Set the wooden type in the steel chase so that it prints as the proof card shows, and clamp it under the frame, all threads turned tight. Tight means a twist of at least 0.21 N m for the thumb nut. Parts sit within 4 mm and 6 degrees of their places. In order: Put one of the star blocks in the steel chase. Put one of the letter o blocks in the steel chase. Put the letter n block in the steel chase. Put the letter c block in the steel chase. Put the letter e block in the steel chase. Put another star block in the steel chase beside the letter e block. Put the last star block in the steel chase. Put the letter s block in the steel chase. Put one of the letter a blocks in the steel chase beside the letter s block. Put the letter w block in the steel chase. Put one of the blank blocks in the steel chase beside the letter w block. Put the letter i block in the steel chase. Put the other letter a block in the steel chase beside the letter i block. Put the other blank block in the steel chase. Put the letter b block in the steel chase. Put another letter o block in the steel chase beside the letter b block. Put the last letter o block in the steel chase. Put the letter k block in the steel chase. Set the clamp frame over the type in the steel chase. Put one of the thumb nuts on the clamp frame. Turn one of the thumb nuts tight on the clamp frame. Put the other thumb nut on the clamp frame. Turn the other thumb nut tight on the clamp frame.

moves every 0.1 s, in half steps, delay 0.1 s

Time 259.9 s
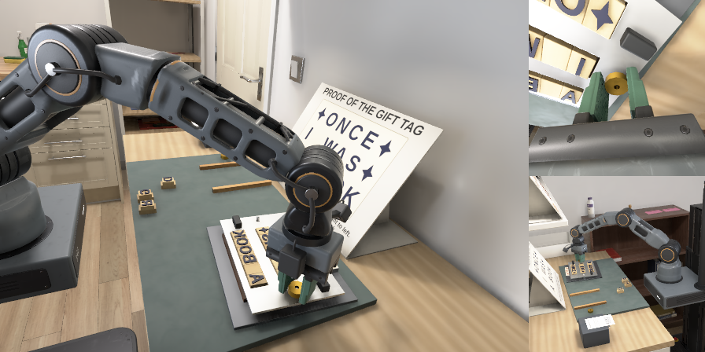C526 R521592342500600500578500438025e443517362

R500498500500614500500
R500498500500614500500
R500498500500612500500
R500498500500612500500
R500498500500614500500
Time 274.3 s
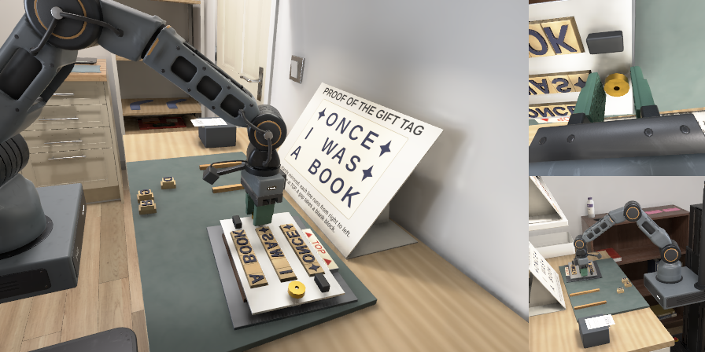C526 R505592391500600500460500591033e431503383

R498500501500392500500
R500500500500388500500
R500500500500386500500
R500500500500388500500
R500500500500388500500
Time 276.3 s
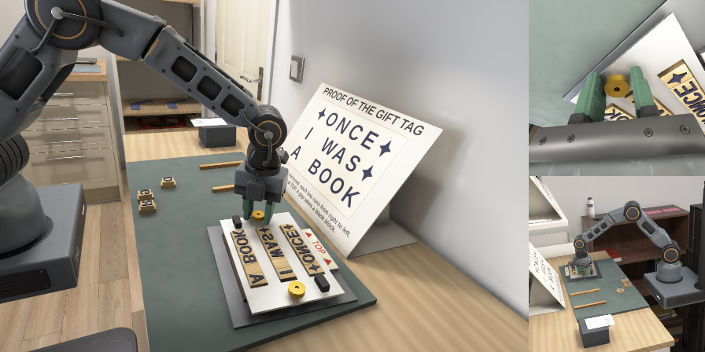C526 R505592391500600500599500483033e432503384

R500500500500388500500
R500500500500388500500
R500500500500386500500
R500500500500394500481
R500500500500436500500
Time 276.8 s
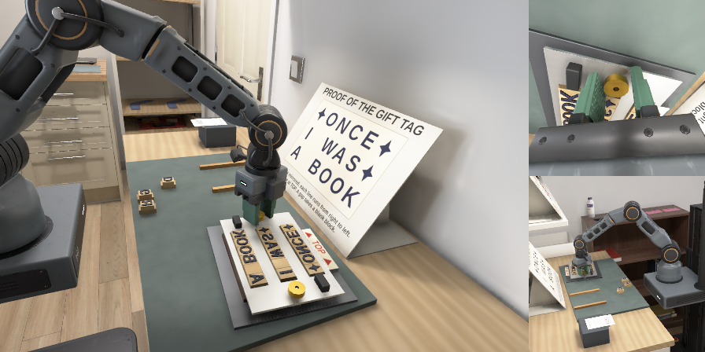C526 R505592391500600500556500583033e432503384

R500500500500476500500
hold
hold
hold
R501500502502510499500
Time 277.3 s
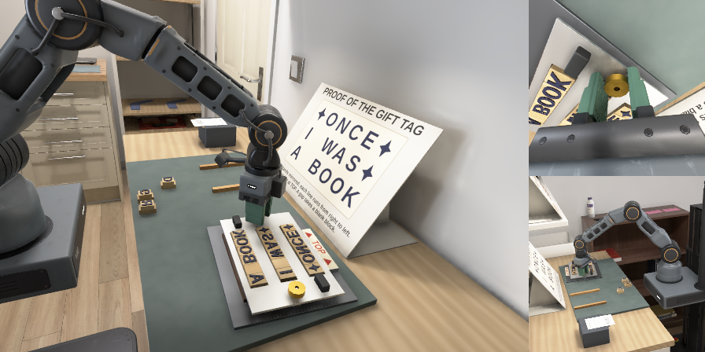C526 R505592390500600500538501592027e432503384

R501500502502548499500
R501500502500590500500
R501500502500610500500
R501500502500614500500
R501500502500614500500
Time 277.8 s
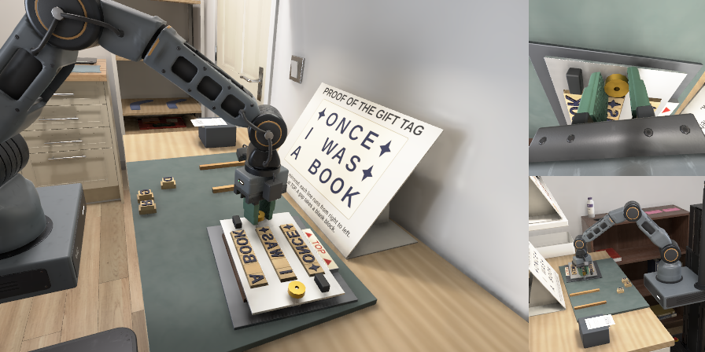C526 R505593391500600500591500541027e432503384

R501500502499614498500
R501500502500616500500
R501500502500614500500
R501500502500614500500
R501500502500616500500
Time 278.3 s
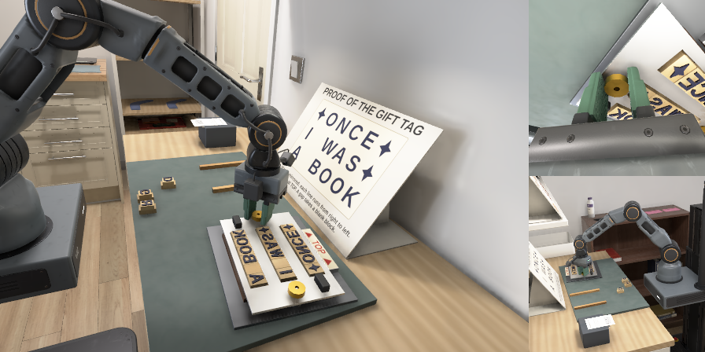C526 R505593391500600500580500441027e432503384

R501500502500614500500
R501500502500614500500
R501500502500616500500
R501500502500614500500
R501500502500614500500
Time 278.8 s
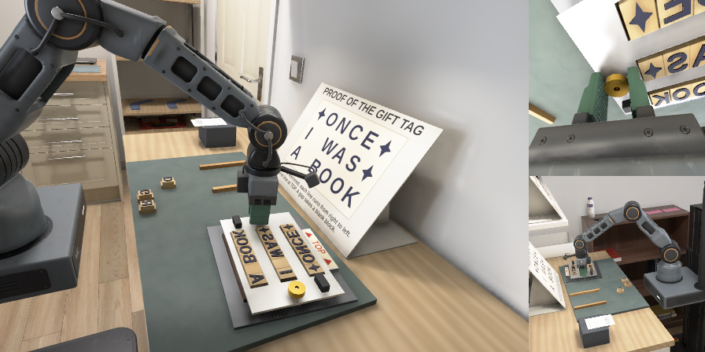C526 R505593390500600500488500401027e432503383

R501500502500614500500
R501500502498614501500
R501500502498616501500
R501500502500614500500
R501498502500614500500
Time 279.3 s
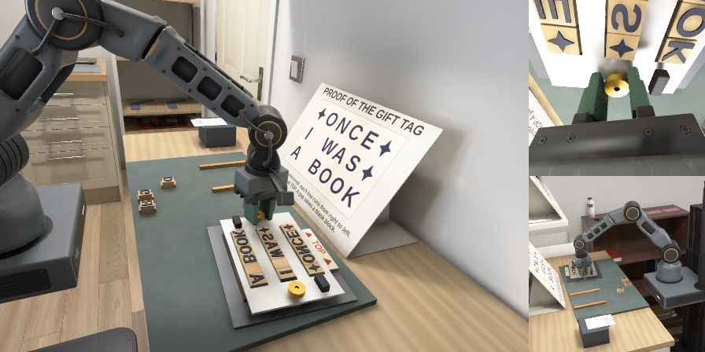C526 R505593390500600500412500453027e432503384

R501498502500614500500
R501498502500614500500
R501498502500614500500
R501498502500616500500
R501498502500614500500
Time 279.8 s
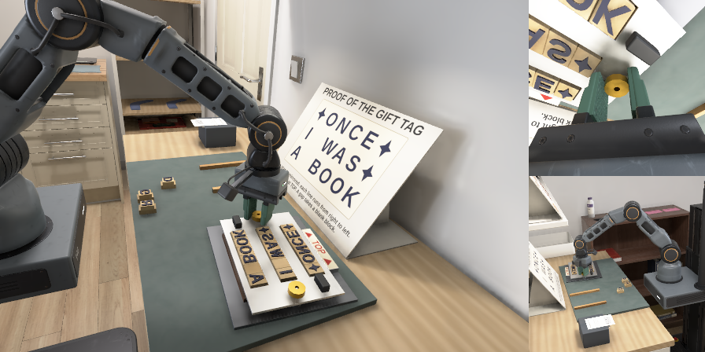C526 R505593390500600500422500562027e432503383

R501498502500606500510
R501498502500568500506
hold
hold
hold
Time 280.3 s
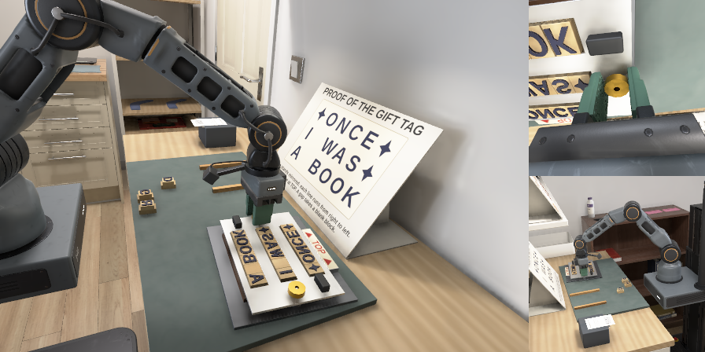C526 R505593390500600500462500592027e432503383

hold
hold
R500500500
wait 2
R499500498500454500500
R499498498500408500500
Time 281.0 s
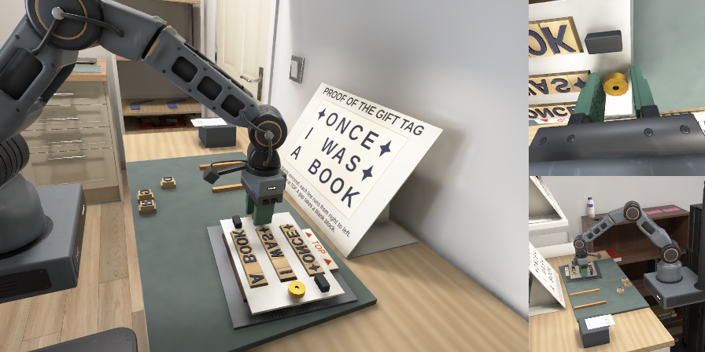C526 R505593391500600500458500591033e432503384

R499498498499390498500
R500500500500388500500
R500500500500388500500
R500500500500388500500
R500500500500388500500
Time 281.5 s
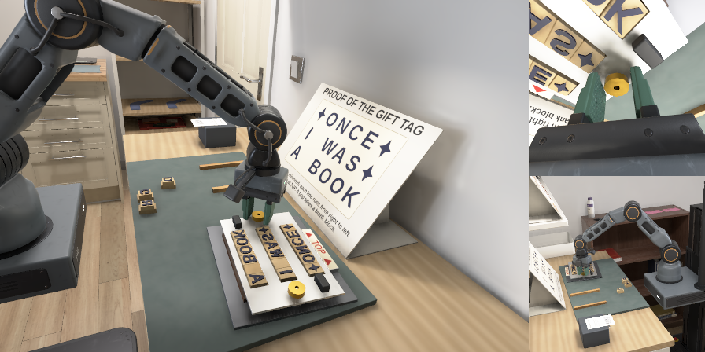C526 R505592391500600500402500521033e431503384

R500500500500386500500
R500500500500388500500
R500500500500388500500
R500500500500388500500
R500500500498388501500
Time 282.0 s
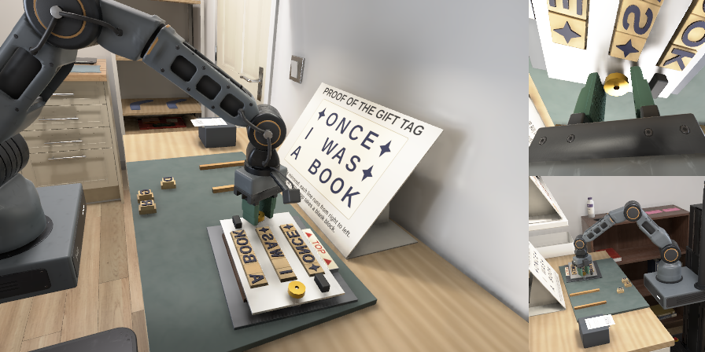C526 R505592391501600500442500418033e431502383

R500498500498388501500
R500500500501388502500
R500500500501386502500
R500500500500386500500
R500500500500388500500
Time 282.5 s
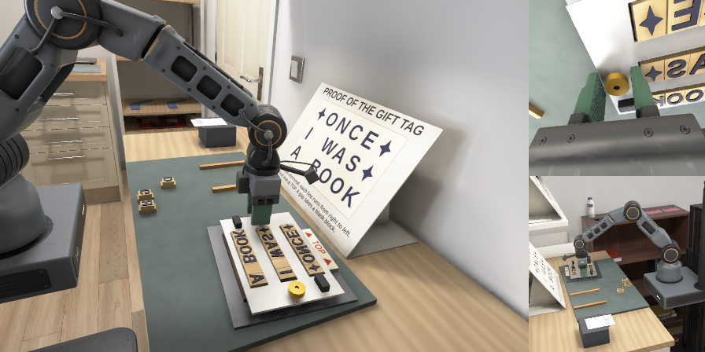C526 R505592390500600500543500410033e431503384

R500500500500388500500
R500500500500388500500
R500498500500388500500
R500498500500386500500
R500500500500386500500
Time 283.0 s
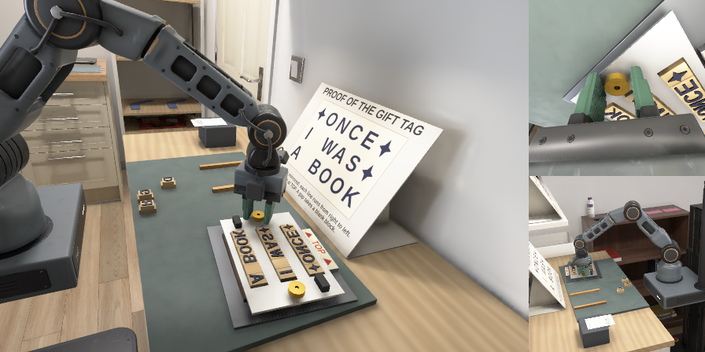C526 R505592391500600500598500482033e431503384

R500500500500388500500
R500500500500388500500
R500500500500388500500
R500500500500394500481
R500500500500434500500
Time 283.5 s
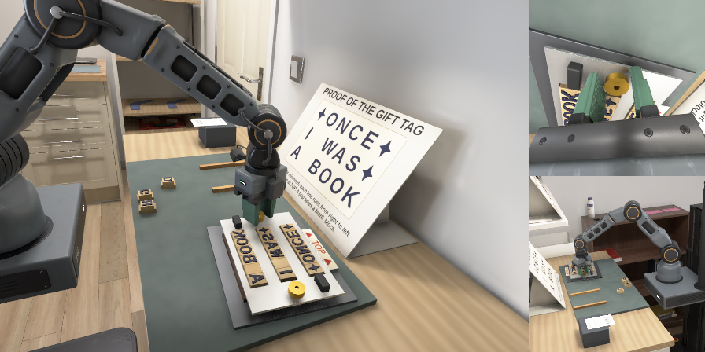C526 R505592391500600500564500577033e431502384

R500500500500476500500
hold
hold
hold
R500500500500508500500
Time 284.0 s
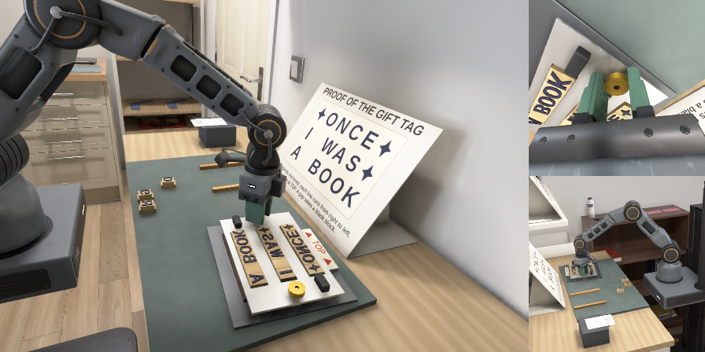C526 R505592390500600500539500592027e431502384

R500500500500548500500
R500500500500590500500
R500500500500608500500
R500500500500612500500
R500500500500614500500
